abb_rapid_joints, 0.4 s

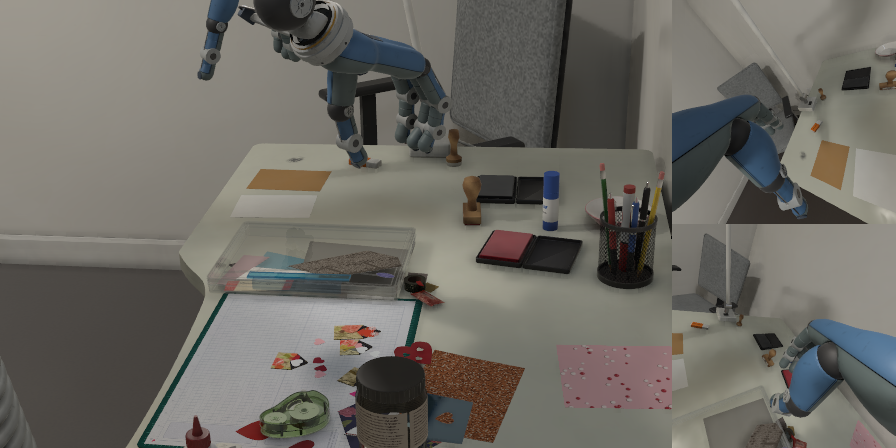R joints 137 7 -2 116 -9 24 5, 722 -307 945, 14 7 -99, 99 -5 14, 63, tips 27 29 198, 37 117 200, 7 118 199, -22 118 194. L joints 136 -4 11 101 78 11 -72, 761 149 973, 0 0 -100, -100 0 0, 154, tips 26 17 196, 37 -167 199, 7 -168 200, -22 -169 194. Torso joints 280. Camera -227 -1596 1520, 51 76 -41, 82 -57 -5
T_ROB_R: MoveAbsJ [136.9,7.3,-2.3,115.5,-8.6,24.5,5.3], vmax, fine, tool0;
T_ROB_R: g_MoveTo 62.8;
T_ROB_R: Set_thumb [26.6,28.8,198.2];
T_ROB_R: Set_index [36.8,116.6,199.7];
T_ROB_R: Set_middle [7.1,118.5,199.3];
T_ROB_R: Set_ring [-21.9,118.1,193.8];
T_ROB_L: MoveAbsJ [136.3,-4.1,11.0,101.2,77.9,10.5,-72.0], vmax, fine, tool0;
T_ROB_L: g_MoveTo 153.6;
T_ROB_L: Set_thumb [26.4,17.3,196.4];
T_ROB_L: Set_index [37.1,-167.0,198.5];
T_ROB_L: Set_middle [7.1,-167.7,199.6];
T_ROB_L: Set_ring [-22.1,-168.6,193.7];
Set_torso [280.0];

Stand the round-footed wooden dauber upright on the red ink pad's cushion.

T_ROB_R: MoveAbsJ [129.2,0.6,1.5,102.6,-1.7,24.1,8.0], vmax, fine, tool0;
T_ROB_R: g_MoveTo 55.7;
T_ROB_R: Set_thumb [26.6,33.7,197.7];
T_ROB_R: Set_index [36.7,113.0,199.2];
T_ROB_R: Set_middle [7.2,116.5,199.9];
T_ROB_R: Set_ring [-21.9,116.2,193.8];
T_ROB_L: MoveAbsJ [136.4,-4.2,10.9,101.3,78.1,10.3,-72.2], vmax, fine, tool0;
